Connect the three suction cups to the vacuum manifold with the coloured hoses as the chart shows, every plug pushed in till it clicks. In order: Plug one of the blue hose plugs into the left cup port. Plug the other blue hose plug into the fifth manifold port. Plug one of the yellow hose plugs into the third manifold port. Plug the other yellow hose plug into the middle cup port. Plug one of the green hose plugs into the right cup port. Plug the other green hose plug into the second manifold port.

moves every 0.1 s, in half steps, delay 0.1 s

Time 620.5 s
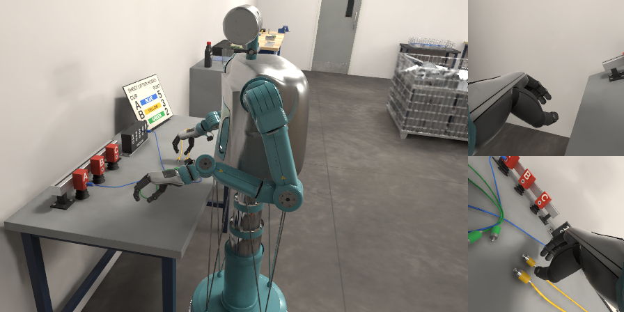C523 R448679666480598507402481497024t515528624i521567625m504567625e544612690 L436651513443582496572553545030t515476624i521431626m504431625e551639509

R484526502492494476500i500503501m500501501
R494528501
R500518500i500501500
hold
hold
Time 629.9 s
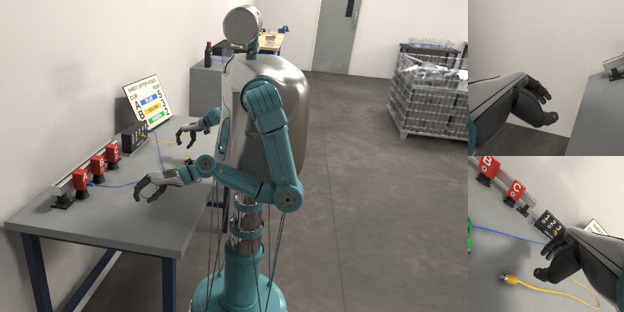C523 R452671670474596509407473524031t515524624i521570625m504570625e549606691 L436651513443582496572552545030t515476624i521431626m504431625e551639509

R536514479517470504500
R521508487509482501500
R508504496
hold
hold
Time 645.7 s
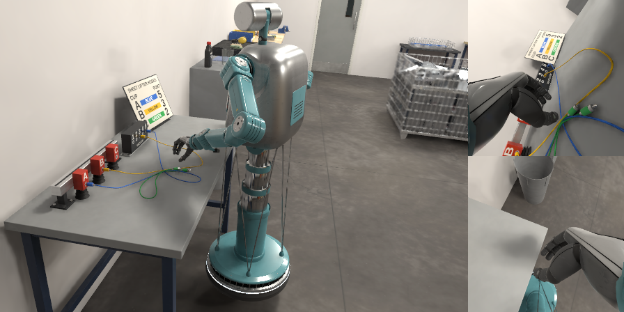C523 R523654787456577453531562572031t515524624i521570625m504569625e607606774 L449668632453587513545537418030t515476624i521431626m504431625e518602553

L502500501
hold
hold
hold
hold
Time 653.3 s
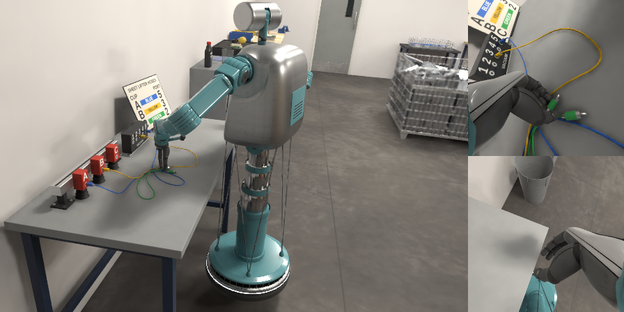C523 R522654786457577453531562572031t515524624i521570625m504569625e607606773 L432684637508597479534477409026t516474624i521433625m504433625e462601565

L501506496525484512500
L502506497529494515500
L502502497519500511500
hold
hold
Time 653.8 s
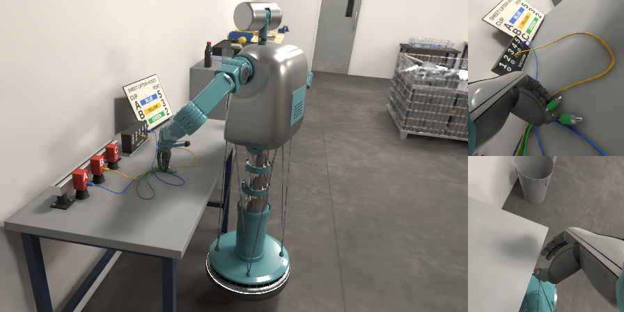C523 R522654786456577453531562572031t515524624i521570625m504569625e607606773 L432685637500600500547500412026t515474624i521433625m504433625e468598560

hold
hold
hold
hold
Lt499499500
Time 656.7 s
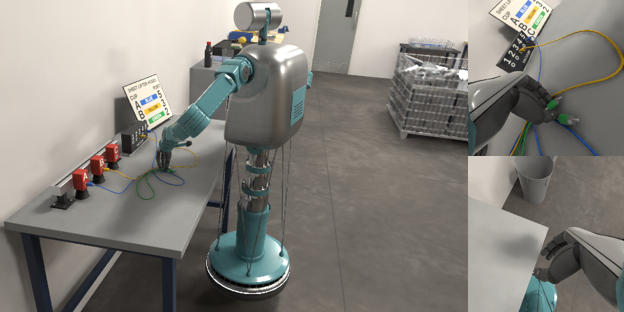C523 R522654786456577453531562572031t515524624i521570625m504569625e607606773 L432685636500600500555500417019t514471625i521436625m504438625e470600560

L499508502i500504500m500505500
Li500504500m500505500
L500508500t501498500i500504500m500505500
Lt501499500i500504500m500505500
Li500505500m500506500
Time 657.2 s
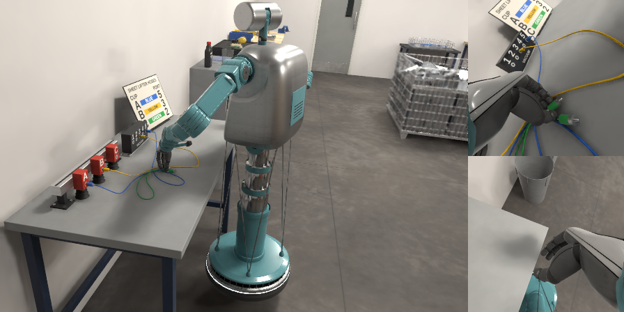C523 R522654786456577453531562572031t515524624i521570625m504569625e607606773 L432686637500600499555499417013t514472624i521442625m504446626e470600560

Li500505500m500506500
Lt501498500i500502500m500504500
Lt502489498i500505498m500503498
Lt502481495i499510496m501505496
L501506498t503476493i499513495m501507496
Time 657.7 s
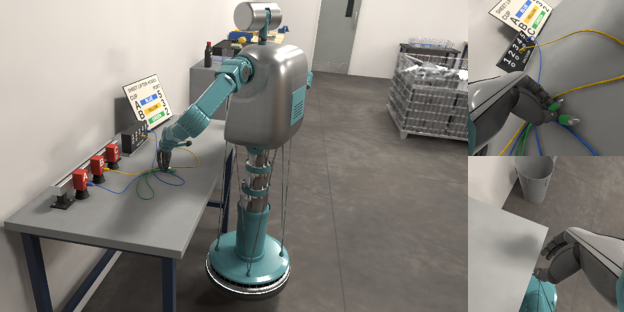C523 R522654786456577453531562572031t515524624i521570625m504569625e607606773 L432686637500600499555499417009t514472625i521447625m504451626e470600560

Li499512495
Lt503477493
Li499512495
Lt503476493m500507496
hold
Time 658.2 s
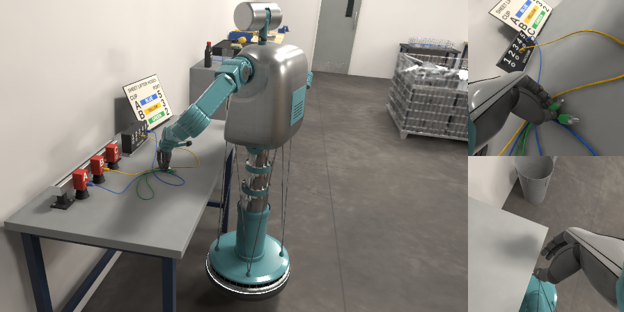C523 R522654786456577453531562572031t515524624i521570625m504569625e607606773 L432685636500600499555499417007t514471625i521447625m504451625e470600560

hold
L497478498503492499500t503476492i499514494m501508496
L492450497504482498500
L486450496507462493500
L481466492511442488500
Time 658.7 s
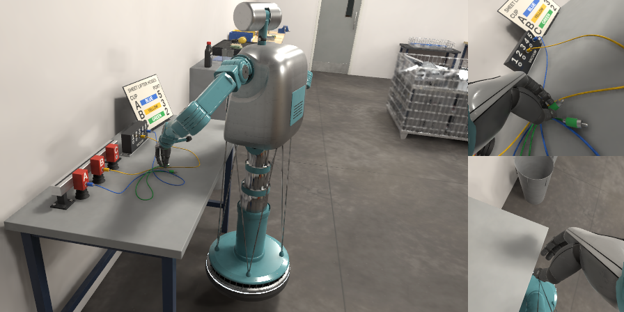C523 R522654786457577453531562572031t515524624i521570625m504569625e607606773 L431679636501600502563500422006t514470625i522447625m503450626e471597558

L477478487512432486500
L476482486510428485500
L477484487510428485500
L477484487512428486500
L477486487510426485500e524550521
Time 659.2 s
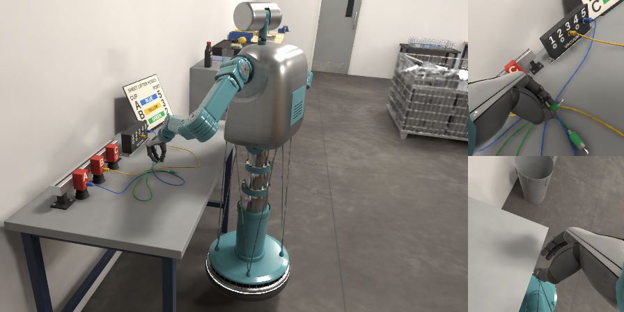C523 R522654786457577453531562572031t515524624i521570625m504569625e607606773 L425673633510598516597495475006t514470625i522447625m503450626e478603557

L477488487508426484500e514550529
L476492489507430478500
L476496489506432473500
L476500489506432470500
L476500489504432469500
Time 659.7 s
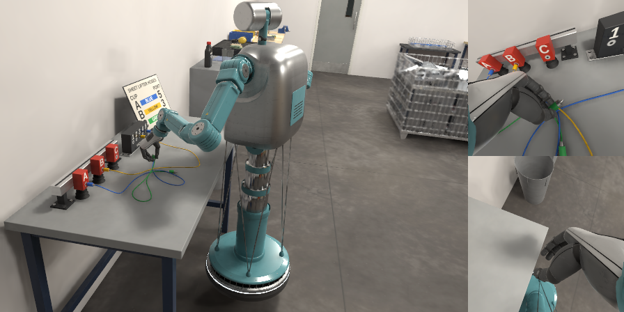C523 R522654786457577453531562572031t515524624i521570625m504569625e607606773 L419671630514594531589475538006t514470625i522447625m503450626e481616565

L476502489503434466500
L477504487503436466500
L479504488503438471500
L481504489503444473500
L487506491503456478500
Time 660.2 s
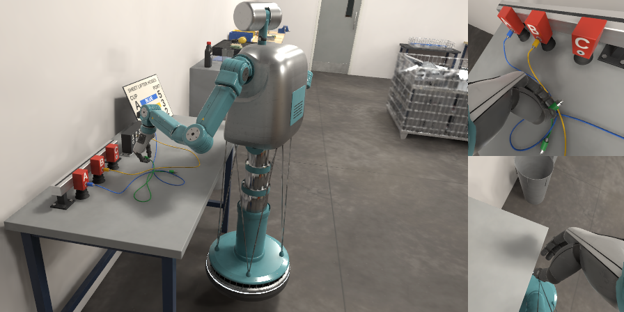C523 R522654786457577453531562572031t515524624i521570625m504569625e607606773 L414671628517588545542452577006t514470625i522447625m503450626e474625579

L490506493501466484500
L495506497501482491500
L497502498499494497500
hold
hold
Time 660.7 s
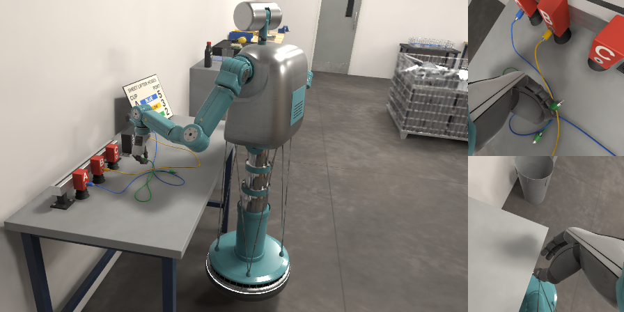C523 R522654786457577453531562572031t515524624i521570625m504569625e607606773 L412672627517585550520448583006t514470625i522447625m503450626e470627585

hold
L476502503500498500500
L452502506500494500500
L436504510500490500500
L428504510500490500500
L434502509500492500500
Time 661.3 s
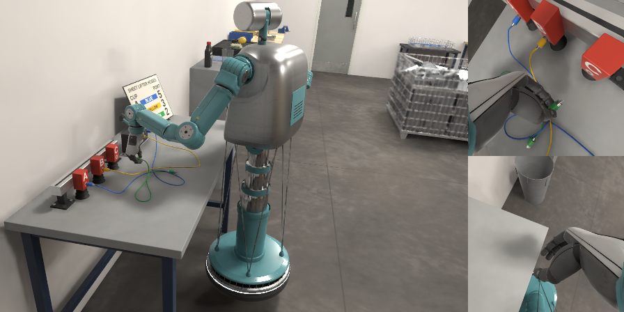C523 R522654786457577453531562572031t515524624i521570625m504569625e607606773 L403673628515585550517448584006t514470625i522447625m503450626e464626590

L443500510
L455500506500498500500
L468500505
L479500505
L488500504
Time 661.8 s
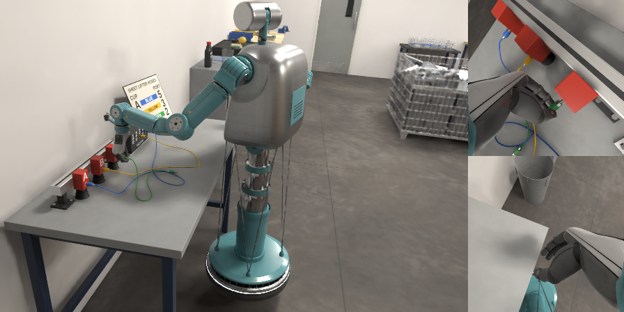C523 R522654786457577453531562572031t515524624i521570625m504569625e607606773 L389673630514585551513447584006t514470625i522447625m503450626e454621600

L489500502499498502500
L488498504498496499500
L485498504499494497500
L484496506499494497500t502487495i499509496m501504498
L487496505
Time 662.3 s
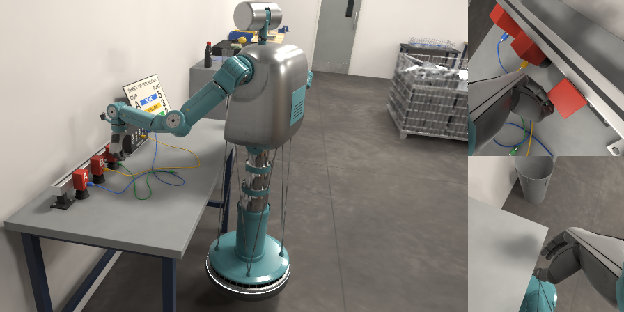C523 R522654786457577453531562572031t515524624i521570625m504569625e607606773 L385673631513585551510448585000t515460622i521452624m504455624e451619603

Lm500502498
Lm500501498
Lt502486495
L508510491491512506500t502488496i498508497
L521522480479528517500t501496499i498503499m500499500
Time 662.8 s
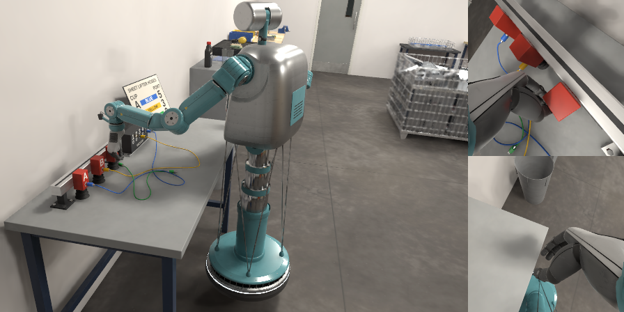C523 R522654786457577453531562572031t515524624i521570625m504569625e607606773 L384672632513585551509448585000t515459622i522453624m504454623e449618605

L522534481472534520500t500504501i499498501m500497502
L513540492470532516500m500498501
L508542503472528513500
L513538509472528513500t501496499i500503499m500501500
L524526514478528512500t502489496i499508496m500504498
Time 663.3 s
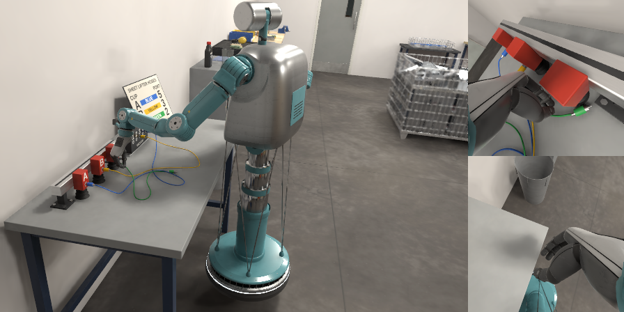C523 R522654786457577453531562572031t515524624i521570625m504569625e607606773 L387681628511596526538472588000t514463623i521450625m504451625e455623600

L537510520486526510500t502485494i499511495m500505497
L544502525491524506500t502489496i499508496m500507498
L547500527491524506500t503487495i498509496m501507498
L546500528491524506500
L545502526493524507500i498510496
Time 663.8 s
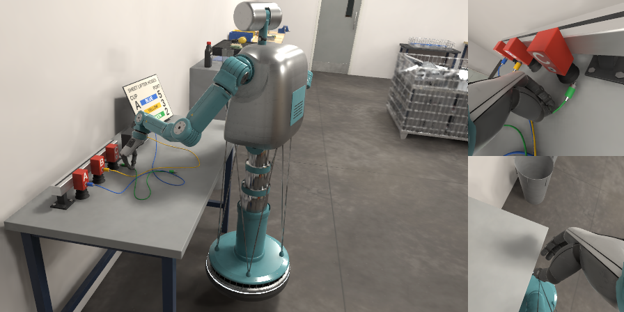C523 R522654786457577453531562572031t515524624i521570625m504569625e607606773 L397685633507599510560488579000t514459622i521452624m504455624e462627597

L542502523494524506500
L538500523492522504500t502486495i500511495e511502488
L526500515493514503500e503500492
L512500508
hold
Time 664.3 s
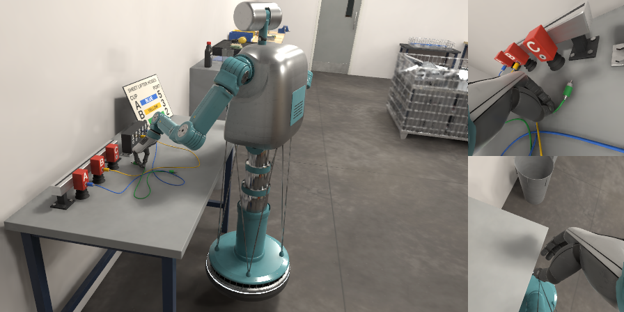C523 R522654786457577453531562572031t515524624i521570625m504569625e607606773 L407685639502600502575497566000t514460622i520452624m505455624e466628593

L500500500
hold
hold
hold
L494488498
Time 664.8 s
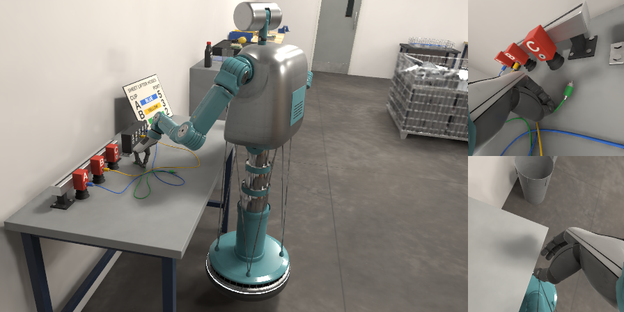C523 R522654786457577453531562572031t515524624i521570625m504569625e607606773 L407685639503600502575497566000t515459623i520452624m505455624e466628593

L488474499501496503500t502494497i500502498m500497499
L488470511504482512500t501507501i501488501m499485502
L492476523506468523500t500516502i501479502m499477501
L497482529507460529500i500482501
L498486528508460527500
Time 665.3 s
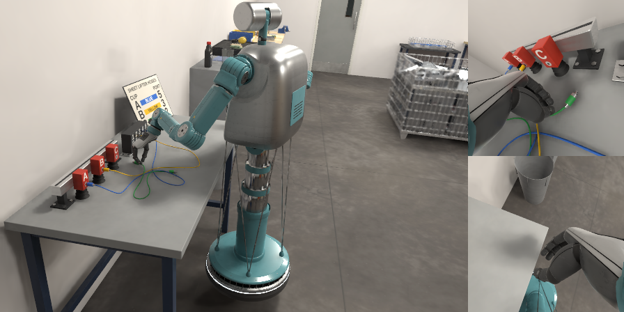C523 R522654786457577453531562572031t515524624i521570625m504569625e607606773 L405679641494600504566501575009t515465623i521441625m504441626e465629597

L499492519505476518500t500504500m500496500
L500498507501492506500
hold
L500502500500500500500
L500500500
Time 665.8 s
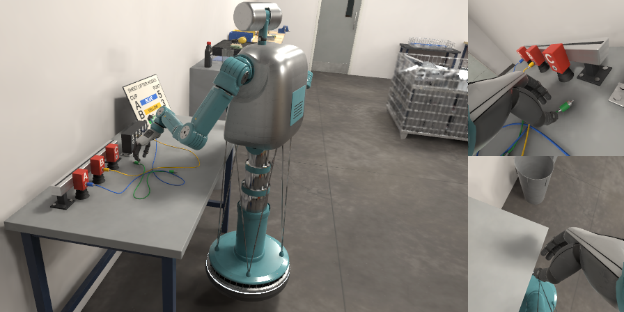C523 R522654786457577453531562572031t515524624i521570625m504569625e607606773 L404677645480598506551505586030t515475624i521431626m504431625e467632603

L493504503497498493500t500498500i500502500m500501500
L481510507495494479500t501492499i500506499m500503499
L476516510495492472500t500499500i500502500m500501500
L478522512493494474500t501493499i500505499m500503499
L484526509495496482500t500502500i500499500m500501500
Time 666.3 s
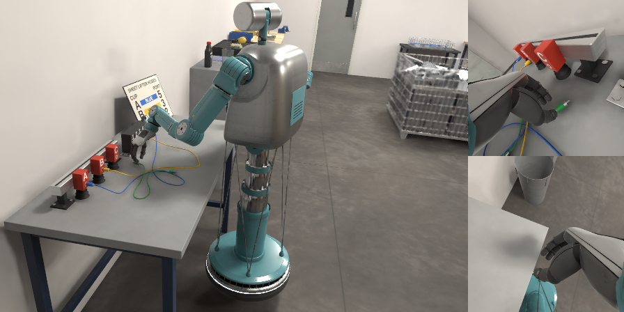C523 R522654786457577453531562572031t515524624i521570625m504569625e607606773 L401680647494600502548501588023t515471624i521434625m504432625e463631610

L493528503498498492500
L500522500t499504501
hold
hold
hold
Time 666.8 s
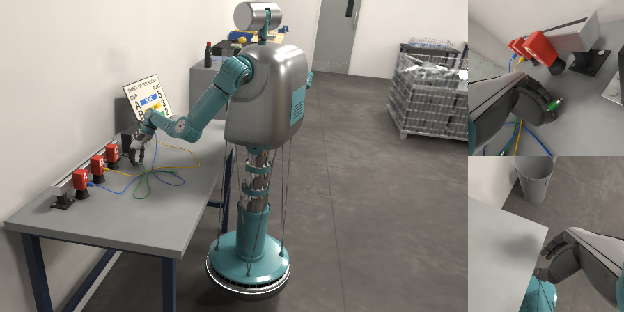C523 R522654786457577453531562572031t515524624i521570625m504569625e607606773 L400685647500600500547500588025t515473624i521434625m504433625e461630615

hold
L498504499t500494500i500504500m500504500
L498508499
L499506502t500494500i500504500m500504500
L500504500t501495500i500504500m500504500
Lt501495500i500504500m500504500
